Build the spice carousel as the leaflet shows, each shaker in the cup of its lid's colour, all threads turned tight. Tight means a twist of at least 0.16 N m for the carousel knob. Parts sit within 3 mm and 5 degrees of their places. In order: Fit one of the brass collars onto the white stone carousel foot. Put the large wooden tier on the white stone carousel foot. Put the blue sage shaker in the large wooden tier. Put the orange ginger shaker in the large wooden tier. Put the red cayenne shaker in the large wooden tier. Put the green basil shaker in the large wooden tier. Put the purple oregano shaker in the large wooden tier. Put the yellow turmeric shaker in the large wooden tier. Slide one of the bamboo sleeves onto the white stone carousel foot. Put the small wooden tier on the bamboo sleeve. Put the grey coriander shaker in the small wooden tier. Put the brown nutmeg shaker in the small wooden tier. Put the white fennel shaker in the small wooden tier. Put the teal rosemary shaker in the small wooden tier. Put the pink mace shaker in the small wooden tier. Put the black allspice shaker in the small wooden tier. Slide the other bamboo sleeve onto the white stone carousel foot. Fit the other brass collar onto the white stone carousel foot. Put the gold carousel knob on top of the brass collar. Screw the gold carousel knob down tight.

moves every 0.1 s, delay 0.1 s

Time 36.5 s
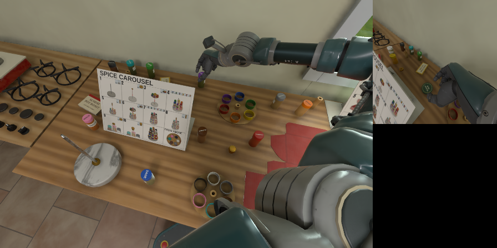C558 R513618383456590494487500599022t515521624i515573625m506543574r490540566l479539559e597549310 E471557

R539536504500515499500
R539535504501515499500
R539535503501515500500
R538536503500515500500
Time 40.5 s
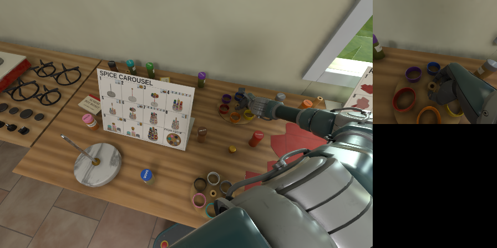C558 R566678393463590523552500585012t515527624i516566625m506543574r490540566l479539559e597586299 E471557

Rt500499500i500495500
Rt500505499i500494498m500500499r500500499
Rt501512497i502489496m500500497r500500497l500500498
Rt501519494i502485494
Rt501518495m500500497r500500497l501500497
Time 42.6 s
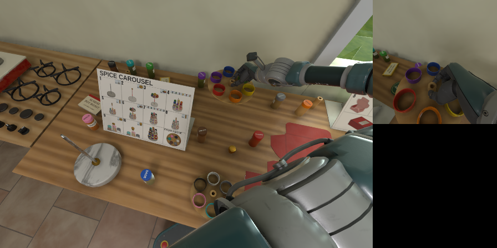C558 R548630389447584509517500599010t515529624i515563625m506545563r490543556l478542551e606549299 E471557

R470461490501486503500
R464461488500485502500
R457464486500485501500
R452470485500485501500
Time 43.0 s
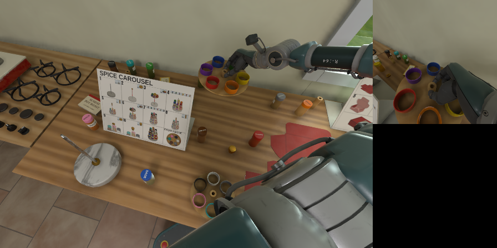C558 R535614386444583499497500600010t515529624i515563625m506545563r490543556l478542551e605541299 E471557

R449477483500486500500
R448483482500487499500
R447488482500488499500
R447492482500489498500
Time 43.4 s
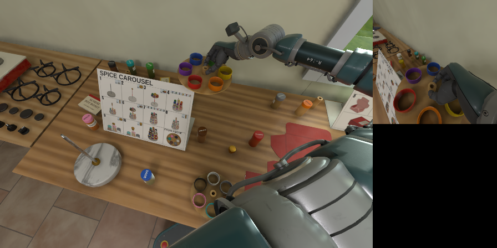C558 R514606379446583487477500597010t515529624i515563625m506545563r490543556l478542551e605555301 E471557

R446494481501490498500
R445496481501490498500
R446498480501490498500
R446499480501490499500
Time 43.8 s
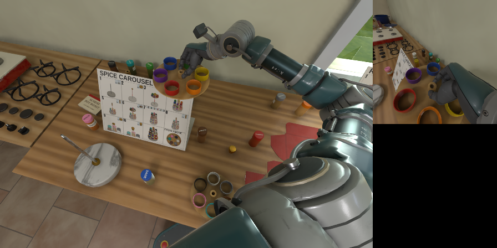C558 R492604371451585480462500593010t515529624i515563625m506545563r490543556l478542551e593578309 E471557

R446499480501490499500
R446498480501490498500
R446497480501490498500
R446497481501490498500
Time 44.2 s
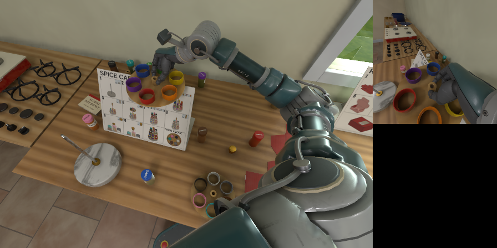C558 R469603362457586474449500586010t515529624i515563625m506545563r490543556l478542551e576588318 E471557

R447496481501490499500
R447495481501490499500
R446494480502490499500
R446494480502490498500e448502511
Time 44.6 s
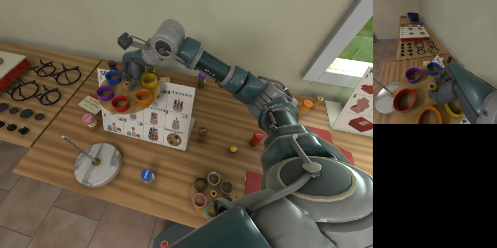C558 R447602355463588469436500577010t515529624i515563625m506545563r490543556l478542551e557592326 E471557

R446495480502490498500
R449497482502491499500
R458500484501492499500
R469504488501494499500
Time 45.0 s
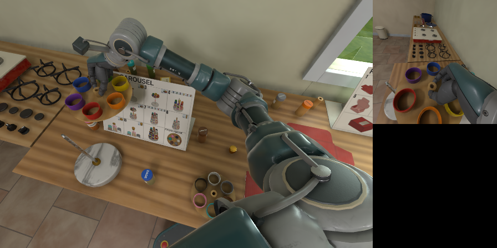C558 R426601347470589467426500567010t515529624i515563625m506545563r490543556l478542551e535591330 E471557

R482506492501497500500
R492506496
hold
hold
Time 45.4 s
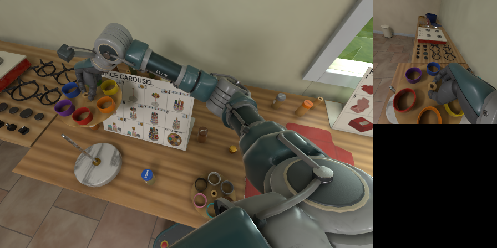C558 R419604345472590466423500564010t515529624i515563625m506545563r490543556l478542551e528591330 E471557

hold
R493499486
R487500473
R482500463e484507494
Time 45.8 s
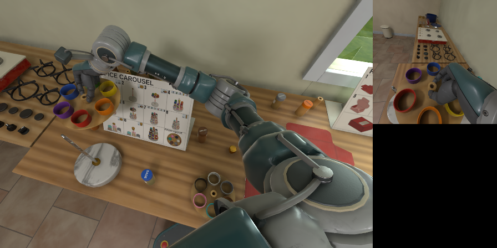C558 R417604341472590466423500564010t515529624i515563625m506545563r490543556l478542551e527592329 E471557

R481500460e481508492
R479500458e479507492
R480501459e479505493
R482501463e480505493
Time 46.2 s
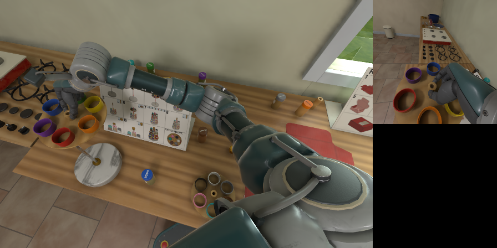C558 R409604325472590467423500564010t515529624i515563625m506545563r490543556l478542551e520595326 E471557

R486501470e483504493
R491504481
R496507491
R499509497
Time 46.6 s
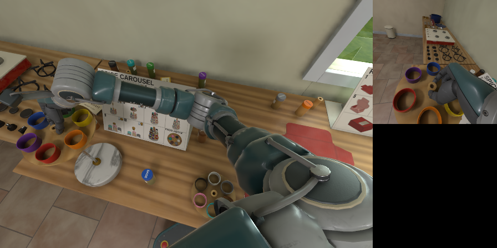C558 R405606315472590467423500564010t515529624i515563625m506545563r490543556l478542551e513597324 E471557

R500508499
R500508499
R500509498
R500510498
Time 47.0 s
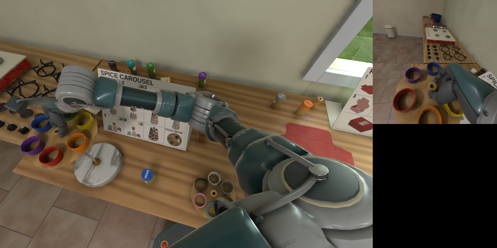C558 R404610315472590466423500564010t515529624i515563625m506545563r490543556l478542551e514598323 E471557

R500511499
R500512500
R500513499
R500518498
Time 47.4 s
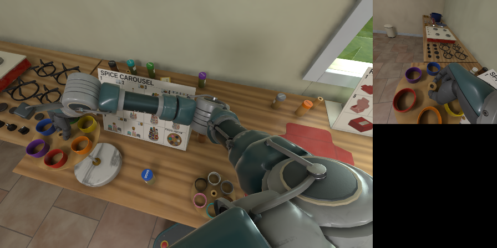C558 R404615315472590466423500564010t515529624i515563625m506545563r490543556l478542551e515600322 E471557

R500524498e504511492
R500535499e506515489
R500544499e507517487
R500549499e507517487
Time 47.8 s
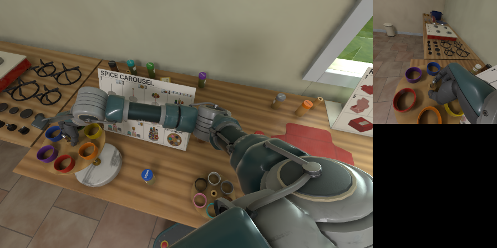C558 R404627315472590466423500564010t515529624i515563625m506545563r490543556l478542551e518605319 E471557

R500549498500500500500e505516487
R500548499e504514487
R500547499e502513487
R500546499e500511487
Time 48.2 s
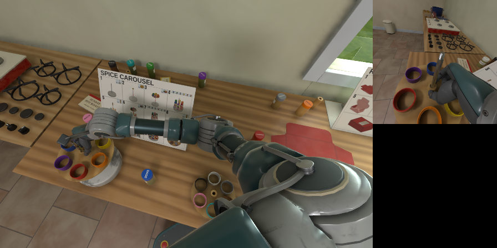C558 R404648315472590466423500564010t515529624i515563625m506545563r490543556l478542551e520612313 E471557

R500542498e499510489
R500530498e498507492
R500518499
R500511499
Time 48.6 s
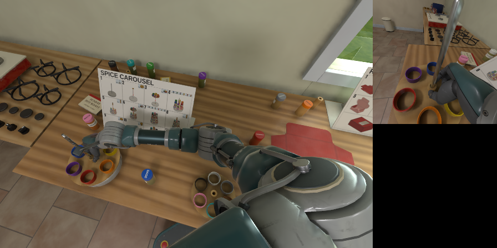C558 R404664315472590466423500564010t515529624i515563625m506545563r490543556l478542551e520616308 E471557

R500508499
R500504498
hold
hold
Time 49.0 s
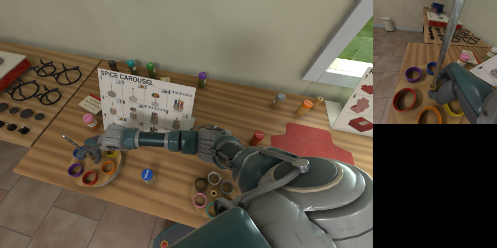C558 R404667315471590466423500564011t515529624i515564625m506545563r490543556l478542551e520617308 E471557

R500500499t501513496i502488496
Rt501504499i501496499
Rt500499500i500501500
Rt500499500i500501500
Rt500498500i500501500
R500499499t500498500i500502500
R500493499500501500500t500494500i500506500m500500502r500499501l500499501
R500486499t500495500m500501504r500499502
R499486498m500498507r500498506l501498505
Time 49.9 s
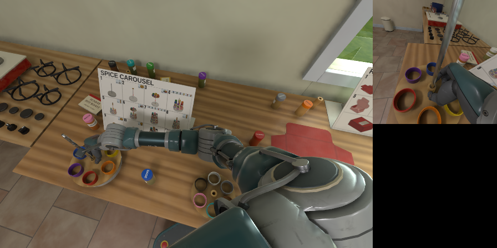C558 R404665315471590466424500565018t515524624i515569625m506545564r490543556l478541551e520617308 E471557

R501489500t500498500i500502500m500498508r500499504l501499504
R508488506t500493500i500507500m500498507r500497504l501499506
R517484511500499500500t500489500i500511500m500499503r500499505l500499504
R526486508501498499500m500500502l500499504
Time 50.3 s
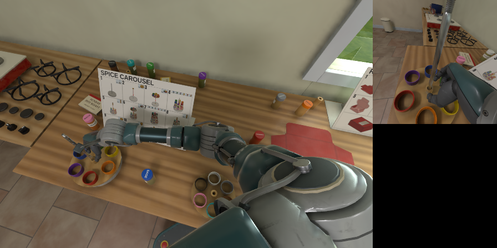C558 R407660317471590466424500565026t515519624i515575625m506543573r490540562l479540557e522615310 E471557

R532490499501496500500r500501503l500500502
R539494488500494500500e539499503
R546496481500493499500
R549497478500493499500
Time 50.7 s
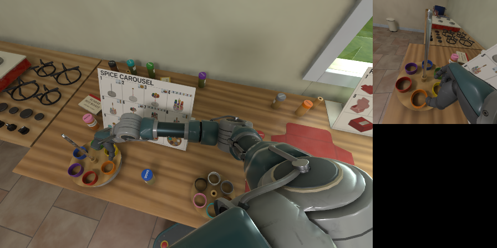C558 R422655316474590465420500560037t515511624i515582625m506543574r490540566l478539560e535613313 E471557

R549497477500493500500
R548496477500492500500
R548496477500492499500
R547495478500492499500
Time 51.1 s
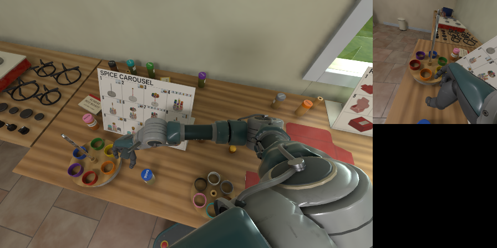C558 R443654307478590464414499551037t515511624i515582625m506543574r490540566l479539560e555610313 E471557

R545495478500493499500
R535499483500495500500
R524504488500496500500
R513507493
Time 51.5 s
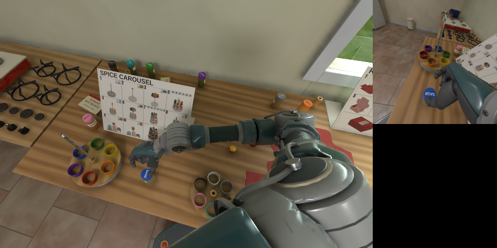C558 R460653299481591462410499544037t515511624i515582625m506543574r490540566l479539560e572602311 E471557

R505508497
R501507498
hold
hold
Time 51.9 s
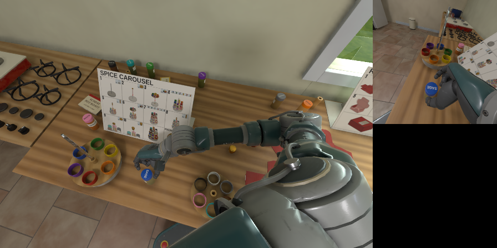C558 R462656298482590462409500542037t515511624i515582625m506543574r490540566l479539560e575601310 E471557

R499499499
R499500499
R497505500
R495511500t500505500i500497500
R496514500t500507500i500495500
R498514500i500495500
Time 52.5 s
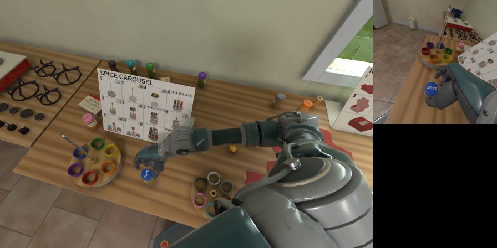C558 R461658298482590461409500542036t515512624i515582625m506543574r490540566l479539560e574602310 E471557

R499511499t500504500i500495500
R499507499t500503500i500495500
R500504499t500503500i500495500
Rt500503500i500495500
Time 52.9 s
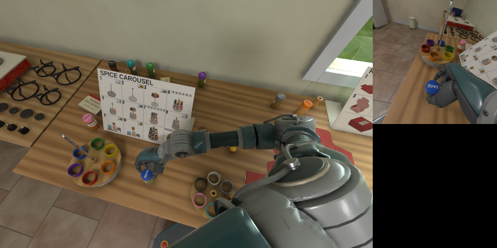C558 R461663299482590461409500542026t515518624i515575625m506543574r490540566l479539560e573604309 E471557

Rt500499500i500498500
Rt500505499i500493499m500500499l500500499
Rt501513498i501487497m500500497r500500497l500500497
Rt501519496i502482495l501500497
Rm500500497r500500497
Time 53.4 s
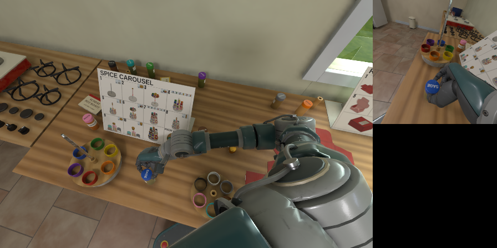C558 R461663299482590462409500542022t515520624i515572625m506543572r490540564l478539558e573604309 E471557

Rt501519496i502482496m500500497r500500497l501501498
Rm500500497l501500498
Rm500500497r500500497l500500498
Rm500500497r500500497l500500498
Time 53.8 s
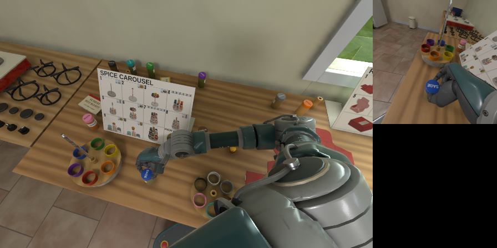C558 R461663299482590462409500542022t515521624i515571625m506543568r490540561l479540555e573604309 E471557

hold
Rm500500497r500501497l500501498
hold
hold
R499496498m500501498r499501499l500501499
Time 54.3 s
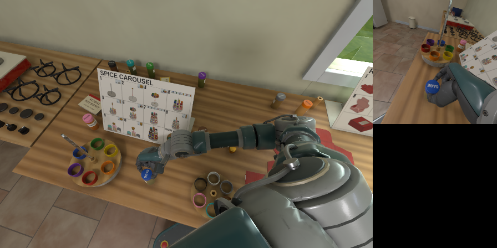C558 R461663299482590462409500542022t515521624i515571625m506543564r490541557l479541552e573604309 E471557

R499492498
R500491499
R499491500m500501500r500502499
R496484501
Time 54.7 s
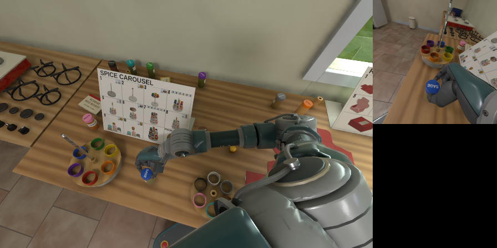C558 R461661299482591462409500542022t514521624i515571625m506544563r490542556l478542551e574603309 E471557

R490478504
R479478511
R467479518501499499500
R460479522
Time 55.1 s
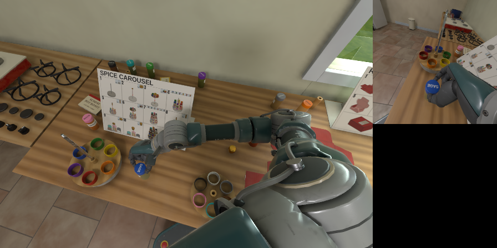C558 R455652302482591462409500542023t514521624i515571625m506545563r490543556l478542551e570602313 E471557

R459478523
R459478522
R458478522
R456482522e456498510
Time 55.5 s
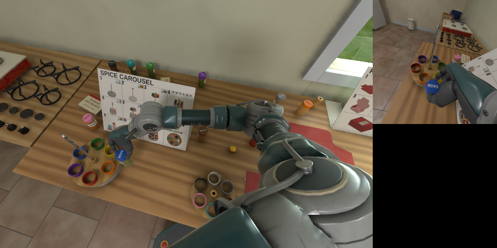C558 R438644312483591462409500541023t514521624i515571625m506545563r490543556l478542551e553602320 E471557

R455487522
R454493521
R453497521
R451499517
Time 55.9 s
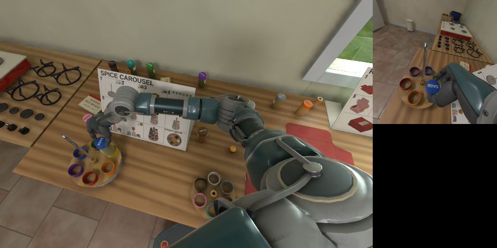C558 R418640322483591462409501541023t514521624i515571625m506545563r490543556l478542551e534601324 E471557

R450499513
R450497503500500501500e450488496
R452495494e453485496
R462499488e463489493
